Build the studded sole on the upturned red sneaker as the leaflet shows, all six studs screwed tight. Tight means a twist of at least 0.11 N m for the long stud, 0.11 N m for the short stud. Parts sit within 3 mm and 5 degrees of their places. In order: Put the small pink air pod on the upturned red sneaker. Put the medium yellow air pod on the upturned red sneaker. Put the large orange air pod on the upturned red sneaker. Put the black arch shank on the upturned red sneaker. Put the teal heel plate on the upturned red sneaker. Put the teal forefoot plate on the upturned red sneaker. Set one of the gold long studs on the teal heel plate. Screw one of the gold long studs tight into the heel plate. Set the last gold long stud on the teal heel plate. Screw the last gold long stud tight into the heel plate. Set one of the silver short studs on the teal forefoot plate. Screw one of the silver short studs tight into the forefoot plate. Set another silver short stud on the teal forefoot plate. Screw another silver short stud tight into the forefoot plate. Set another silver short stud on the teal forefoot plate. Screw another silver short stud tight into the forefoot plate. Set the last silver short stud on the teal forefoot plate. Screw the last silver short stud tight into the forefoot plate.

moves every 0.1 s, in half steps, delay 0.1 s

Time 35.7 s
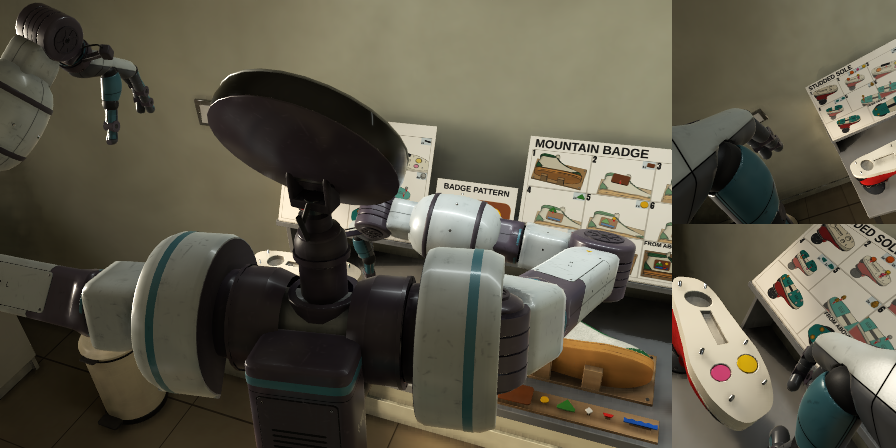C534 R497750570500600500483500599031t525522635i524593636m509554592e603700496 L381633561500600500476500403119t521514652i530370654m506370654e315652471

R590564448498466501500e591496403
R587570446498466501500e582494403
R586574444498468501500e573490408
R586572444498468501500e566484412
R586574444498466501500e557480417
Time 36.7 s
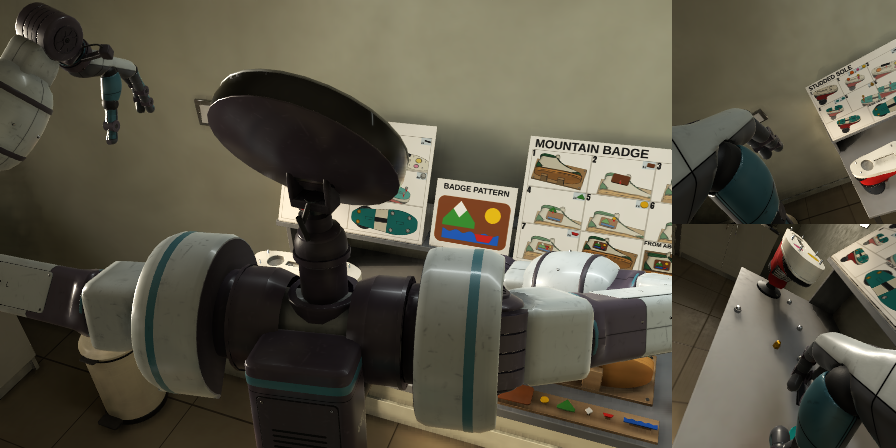C534 R543787541500600500429500570031t525522635i524593636m509554593e638693452 L381633561500600500476501403119t521514652i530370654m506370654e315652471

R547556470498476501500
R532538483498482501500
R518526488498488501500
R508514493
hold
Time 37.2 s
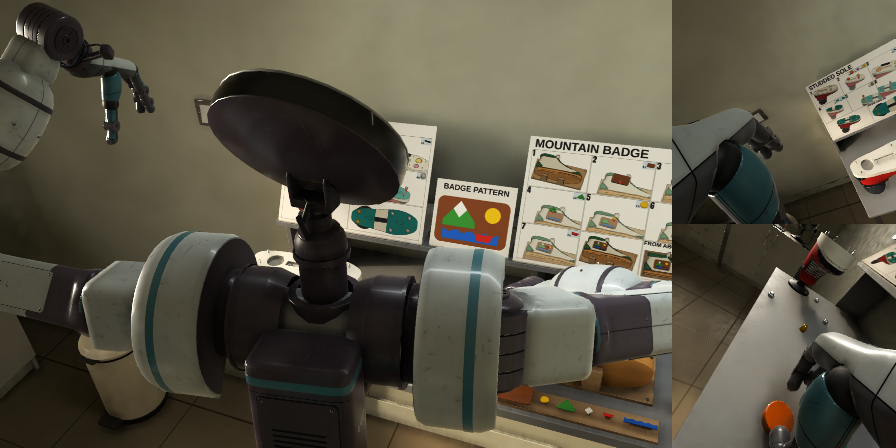C534 R552798535499600500418499557031t525522635i524593636m509554593e641690448 L381633561500600500476500403119t521514652i530370654m506370654e315651471

hold
hold
R504512503499498498500
R507526505
R505530504
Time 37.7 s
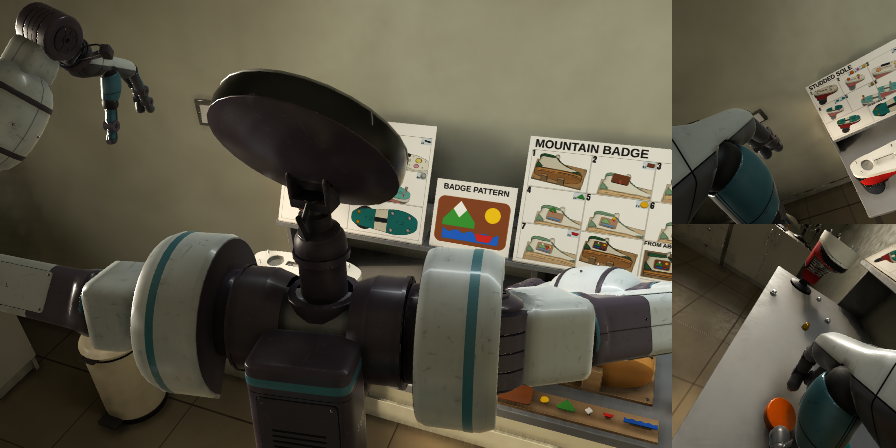C534 R553800535500600499417500556031t525522635i524593636m509554593e641691448 L381633561500600500476500403119t521514652i530370654m506370654e315651471

R501526502
R500514500
hold
hold
hold
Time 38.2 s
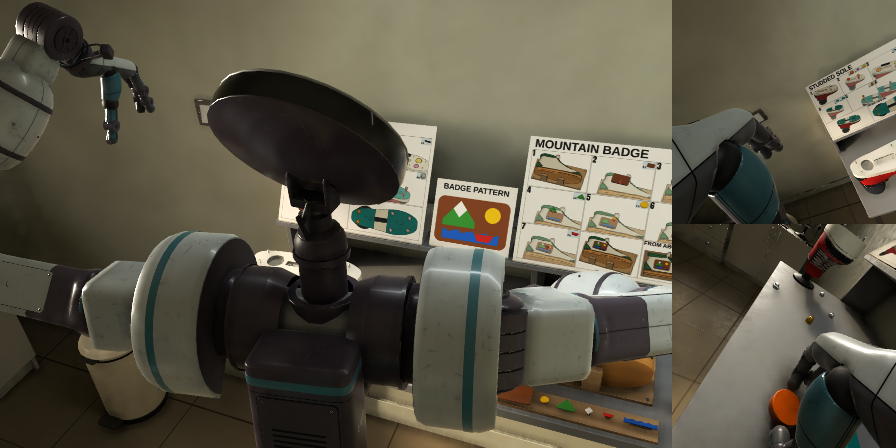C534 R553805536500600499417500556031t525522635i524593636m509554593e639693449 L381633561500600500476500403119t521514652i530370654m506370654e315651471

R500502500t499502498i500499499
Rt500505498i501496499
Ri501495499
Rt500504499
Rt500502500i500495500
Rt500504500i500495500
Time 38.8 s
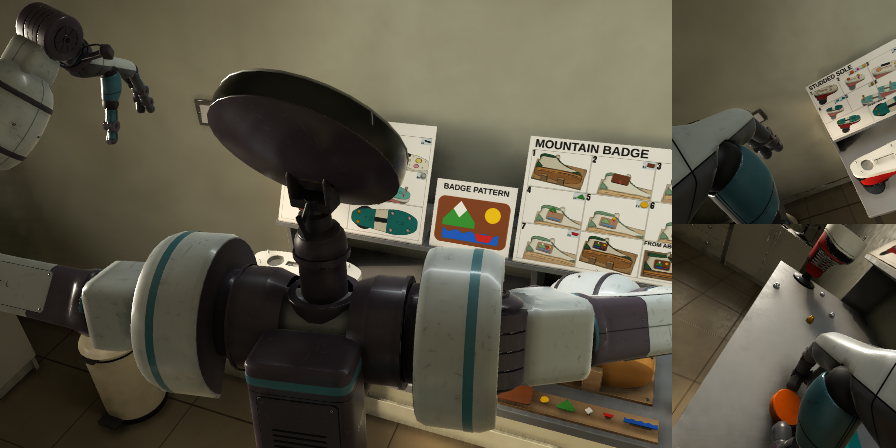C534 R553805536500600499417500556024t524527633i525588635m509554593e639693449 L381633561500600500476500403119t521514652i530370654m506370654e315651471

Rt500499500i500499500
Rt500502499i500498499m500500498
Rt501504499i501496498m500499496
Rt501505499
Rt500506499i501494498m500500496
Rm500500496
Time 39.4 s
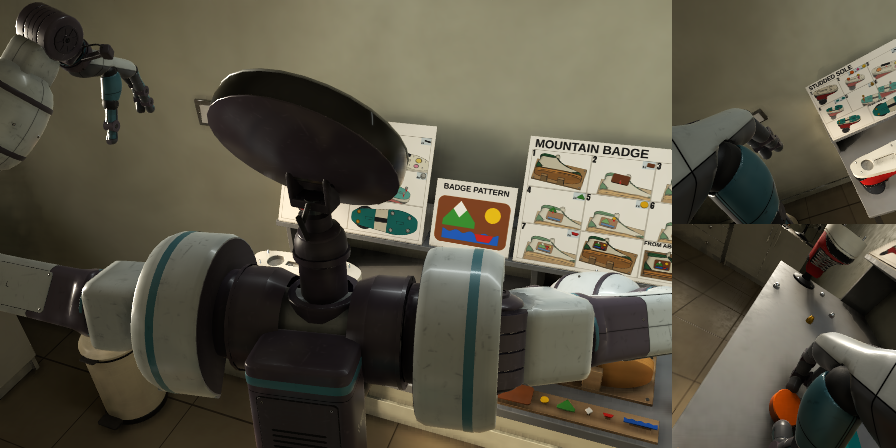C534 R553805536500600499417500556021t524528633i525586635m509553589e639693449 L381633561500600500476500403119t521514652i530370654m506370654e315651471

Rm500500496
Rm500500496
hold
R500498500t501506498m500500496
R496488502
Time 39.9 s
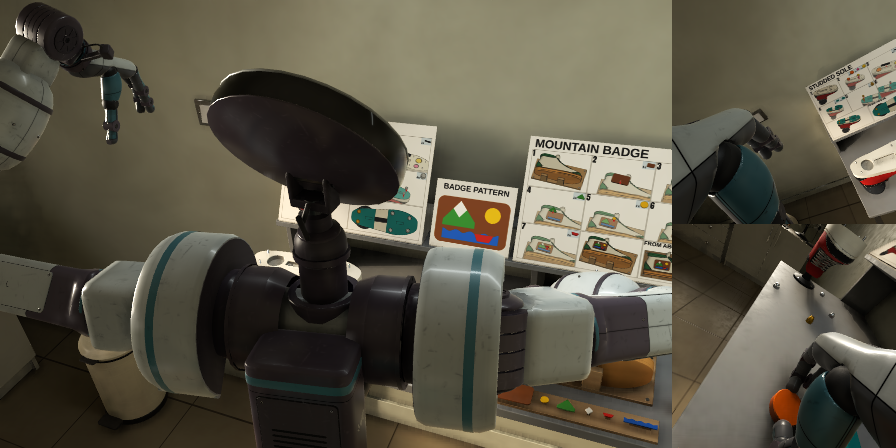C534 R553805536500600499417500556021t524529634i525586635m509554583e639693449 L381633561500600500476500403119t521514652i530370654m506370654e315651471

R492474502
R481448506m500501498
R466428509500498500500e505472513
R445414516500496500500e497470529
R425412521499494498500m500501499e489478542
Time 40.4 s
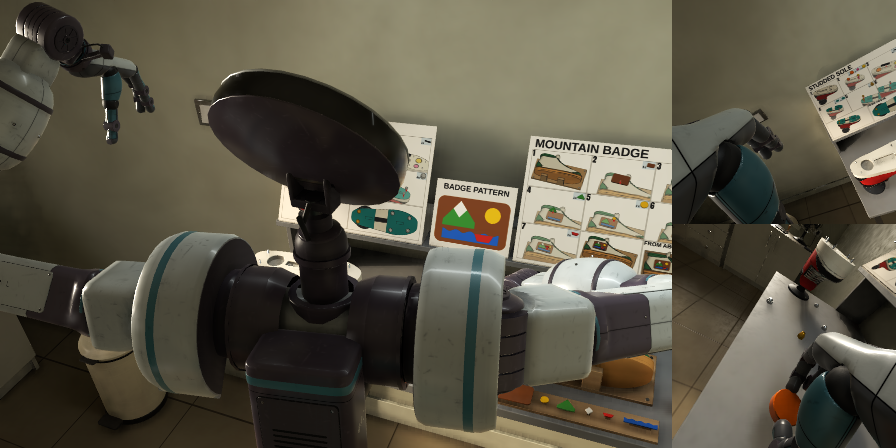C534 R548792537500600500417500555021t524529633i525586635m509555579e640689450 L381633561500600500476500403119t521514652i530370654m506370654e315651471

R411412525e480484556
R406420528500496500500e474488564
R404422529500494500500e469488569
R404422529e464486572
R404424529500496500500e459484575
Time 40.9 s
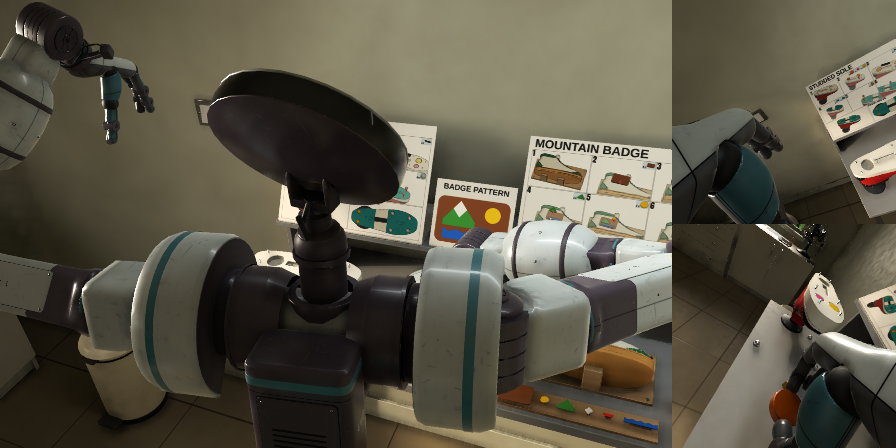C534 R523769545501600500414501551022t524529633i525586635m509555579e635685465 L381633561500600500476500403119t521514652i530370654m506370654e315651471

R404424529501496502500e455482577
R402424533501496502500e447480579
R401432536500496500500e439482581
R400442546e430482584
R397458554e421490584
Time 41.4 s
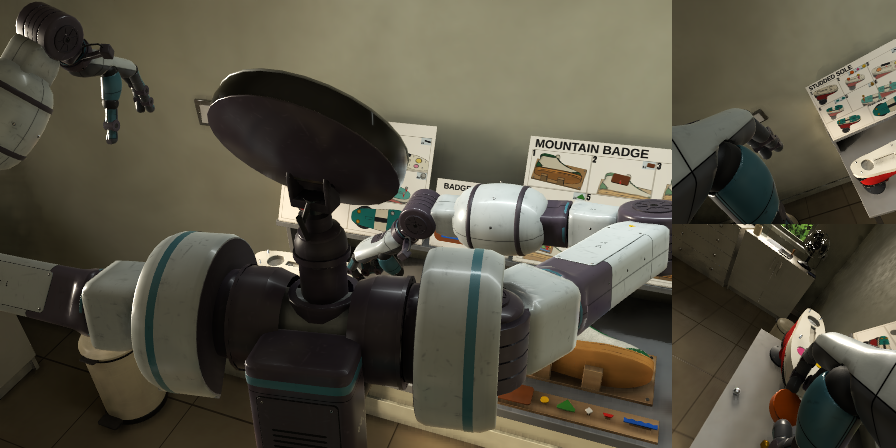C534 R497750554501600500413501548022t524529633i525586635m509555579e621680486 L381633561500600500476500403119t521514652i530370654m506370654e315651471

R396476564501500502500e411498583
R395486571e405500577
R395496571e400506571
R396498573503502501500e397506565
R398502572e393508558
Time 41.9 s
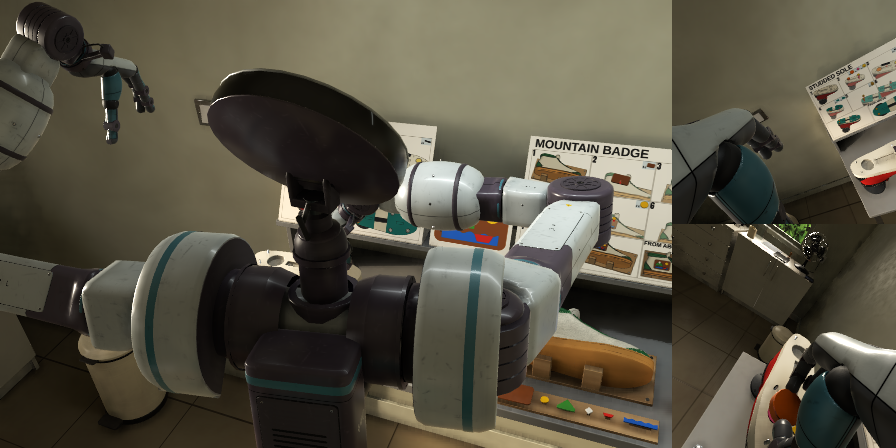C534 R469745571501600499412501548022t524529633i525586635m509555579e596679508 L381633561500600500476500403119t521514652i530370654m506370654e315651471

R398506572503502501500e391508550
R401510570e390510544
R407516564e394514535
R427524549e413518525
R446526534e436516512
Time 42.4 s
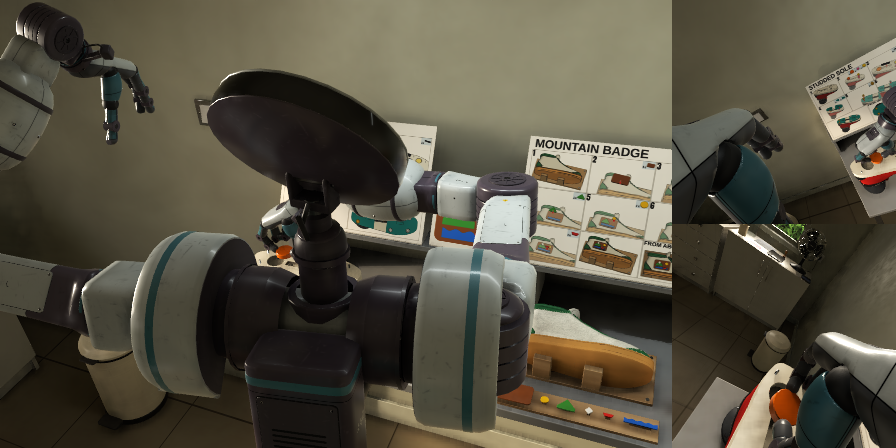C534 R442747589501600499413501549022t524529633i525586635m509555579e566681522 L381633561500600500476500403119t521514652i530370654m506370654e315651471

R469524519e462514505
R487514509
R499510503501500502500
hold
hold
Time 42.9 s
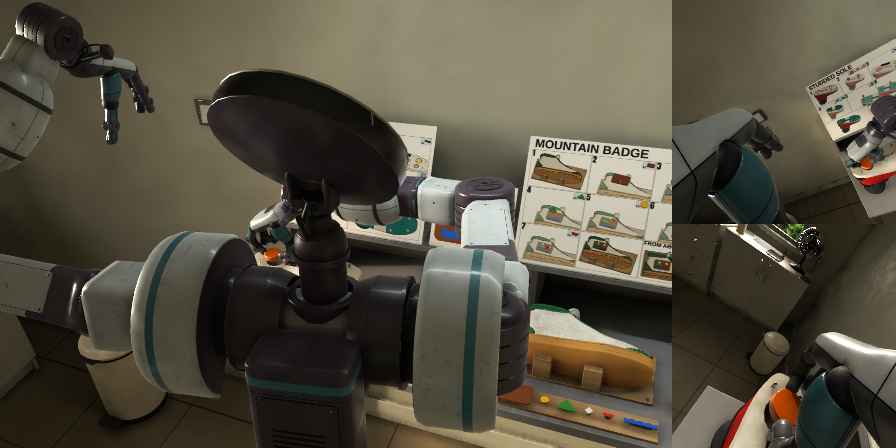C534 R436752593500600500413500549022t524529633i525586635m509555579e556684523 L381633561500600500476500403119t521514652i530370654m506370654e315651471

hold
R503506501
R505512504
R504514503
R501512502
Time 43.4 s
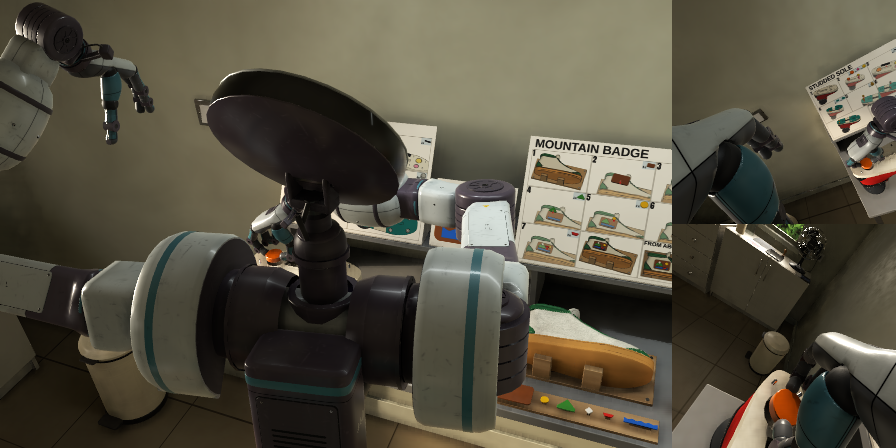C534 R436753594500600500413500549022t524529633i525586635m509555579e556685523 L381633561500600500476500403119t521514652i530370654m506370654e315651471

R500508500
R500506500
R500504500
hold
hold
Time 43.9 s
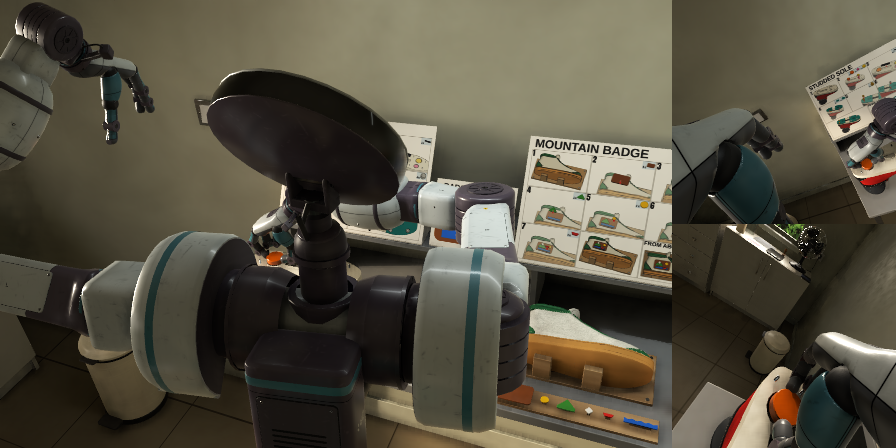C534 R437755594500600500413500549022t524529633i525586635m509555579e556686523 L381633561500600500476500403119t521514652i530370654m506370654e315651471

Rt500504499i501496499
Rt500501500i500498500
Rt500499500i500501500
hold
R500502500t500499500i500501500
Rt500499500i500501500
Rt500496500i499503500
Rt500495500i499505500
Ri499506500
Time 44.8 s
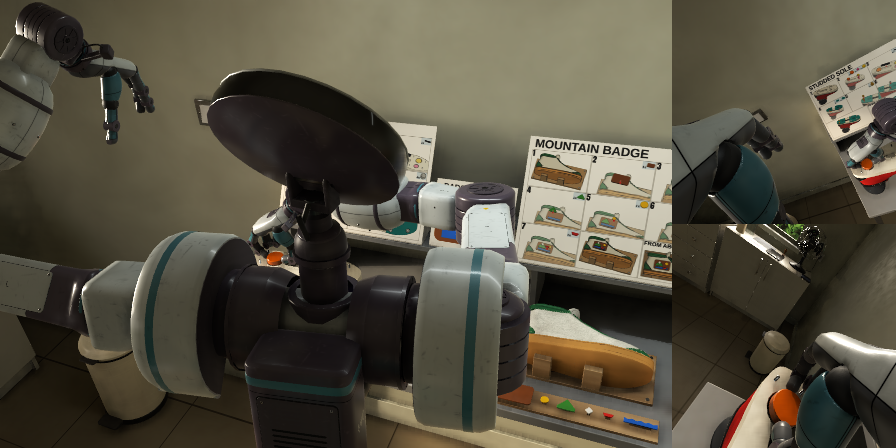C534 R437755594500600500413500549025t524526634i525588635m509555579e556686523 L381633561500600500476500403119t521514652i530370654m506370654e315651471

Rt500499500
hold
hold
R505492497500504500500t500504500i500497501m500499514
R514480492500510500500t500507500i501492501
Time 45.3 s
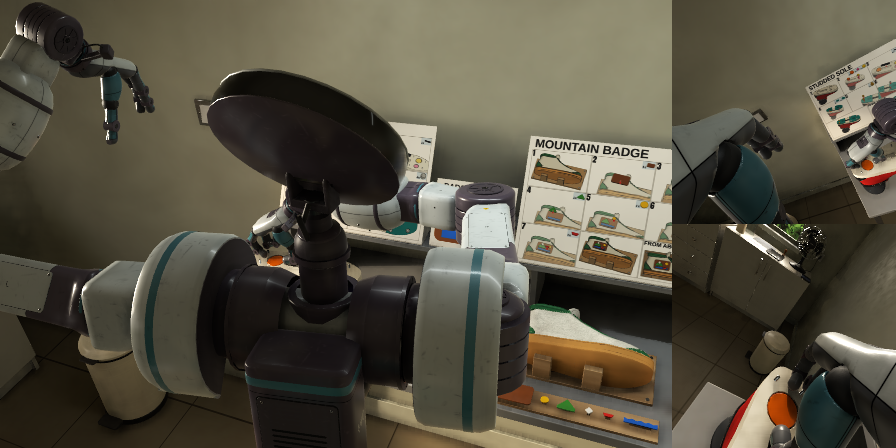C534 R437755593500600500413500550031t524523634i524594635m509555579e556686523 L381633561500600500476500403119t521514652i530370654m506370654e315651471

R534464484500518500500t500510499i501489500
R557456476500526500500t500501499i500498499e568464490
R588464470500536500500t500502499i500498499m500500498e591468480
R610476468500542500500t500498500i500497500m500500501e604482469
R621488468499544498500t500502500m500500501e605496459
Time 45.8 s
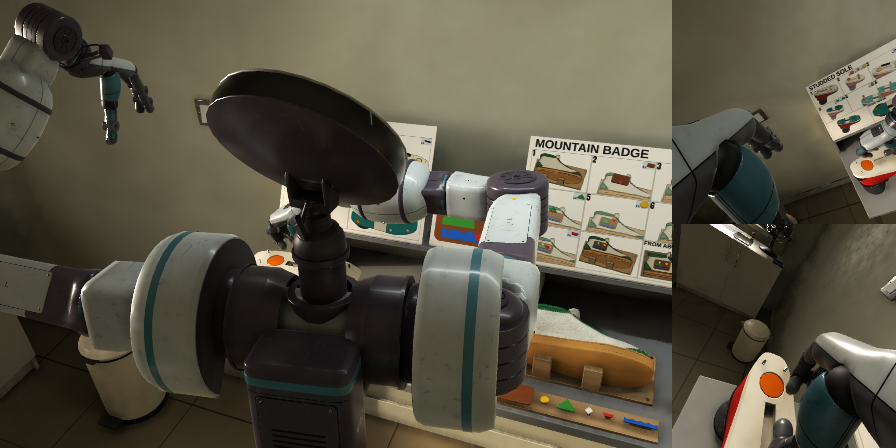C534 R452746588500600500428500569019t524530633i525586635m509554591e571680520 L381633561501600500476500403119t521514652i530370654m506370654e315651471

R624494469499546498500t500503500e599500453
R622504470499546498500t500504500i500499500e592506448
R621514468499548498500t500499500i500499500e584512445
R618528470499550498500t500501500i500497499m500500498e572522445
R614544472499550498500t500501500i500500501m500500501e560530447
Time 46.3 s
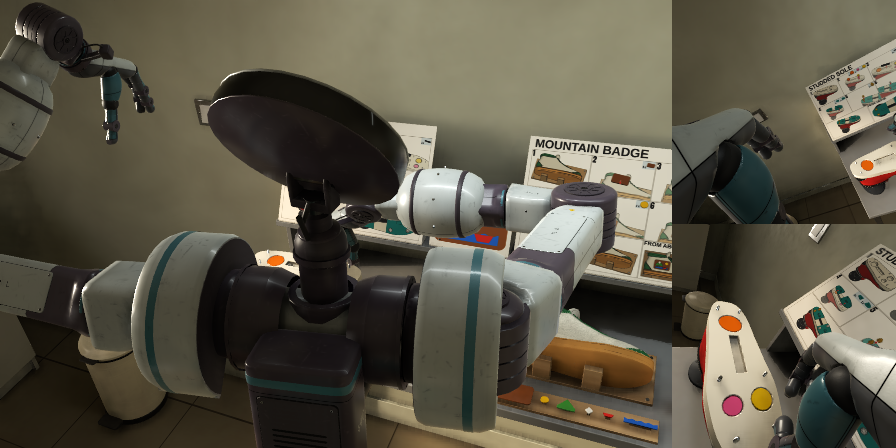C534 R485747579500600501464499593015t524532633i526581635m509554593e598681507 L381633561501600500476500403119t521514652i530370654m506370654e315652471

R603568476499550498500t500501500i500499500m499500500e545542453
R591586480499552498500t500501500i500501500m500500501e530554459
R583598482498552496500i500501500e517560464
R581600486498552496500e509560466
R578602489499552498500e502560467
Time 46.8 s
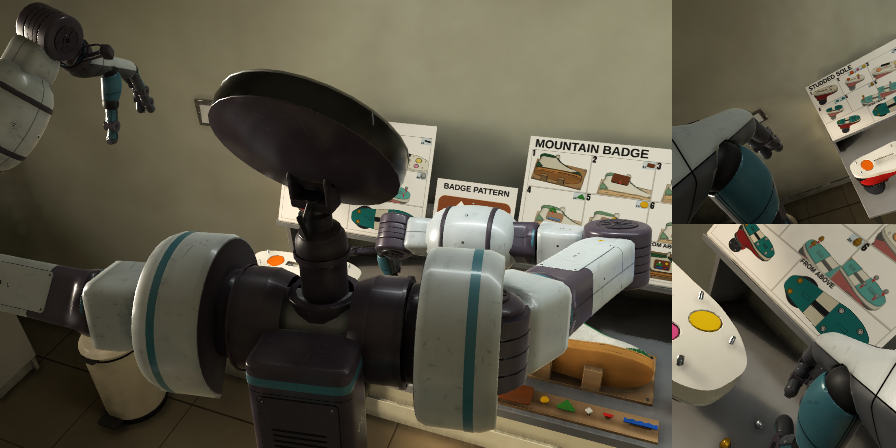C534 R511767573500600500511500599013t524534633i526581635m509554593e610693493 L381633561500600500476500403119t521514652i530370654m506370654e315652471

R578602489499552498500e497560470
R571598493499550498500e491558475
R560590497501546497500e486552483
R542574498501538497500e481544490
R529556498499528498500e481534494
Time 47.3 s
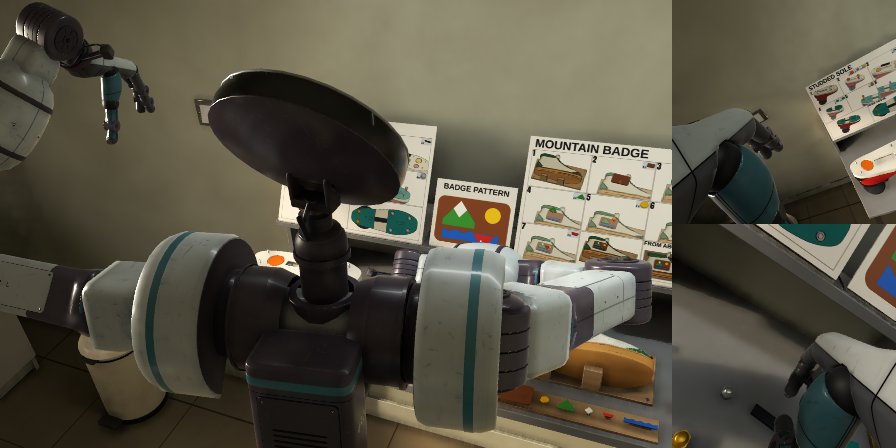C534 R530792571500600500554500584013t524534633i526582635m509554593e609708485 L381633561500600500476500403119t521514652i530370654m506370654e315652471

R515536499499518498500e485522497
R509520500501510497500e491514500
R502510499e494506501
R500506500500502500500
hold
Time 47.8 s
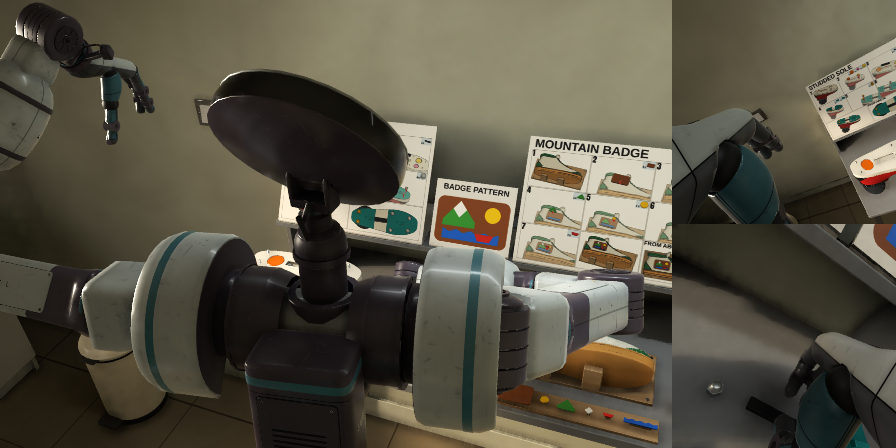C534 R533799571501600500564500577013t524534633i526582635m509554593e607714484 L381633561500600500476500403119t521514652i530370654m506370654e315651471

hold
R499502498
hold
R500508500
R497524499
R496536500
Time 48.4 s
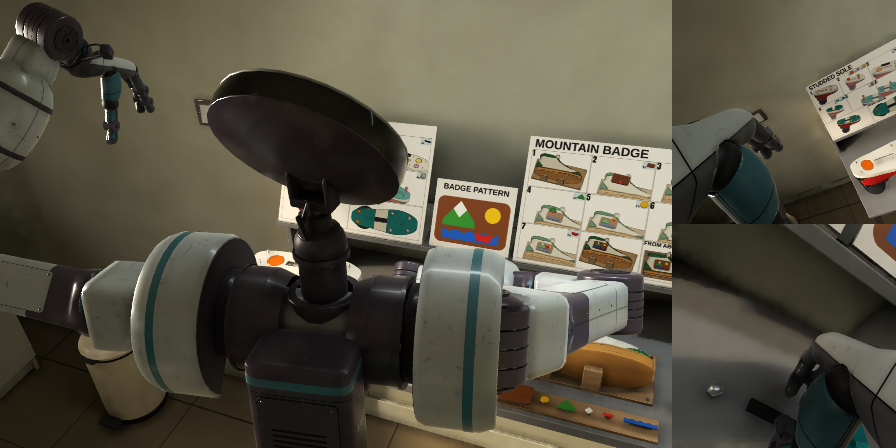C534 R533799571500600500564500577013t524534633i526582635m509554593e606714484 L381633561500600500476500403119t521514652i530370654m506370654e315651471

R497536499500498500500
R500526500
R500512500
hold
hold
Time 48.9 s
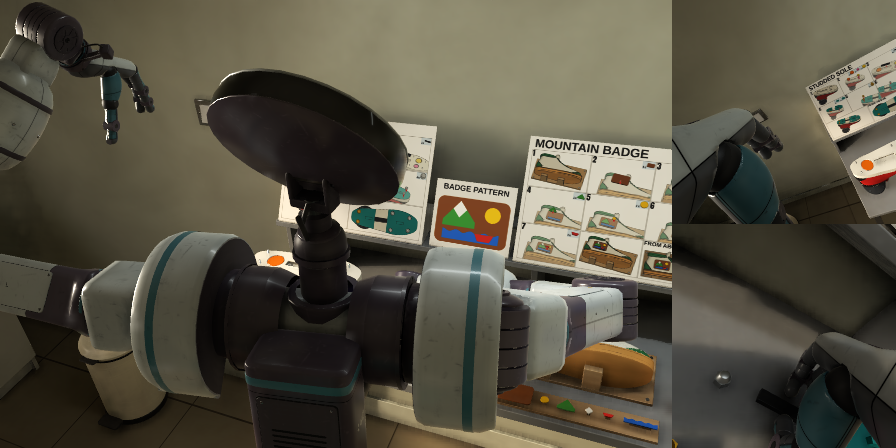C534 R533806571500600500563500577013t524535633i526581634m509554593e604717484 L381633561500600500476500403119t521514652i530370654m506370654e315651471

hold
Rt500503500i500498501
R500504500t500505500i500496501
R500504500498500501500
Ri501496501
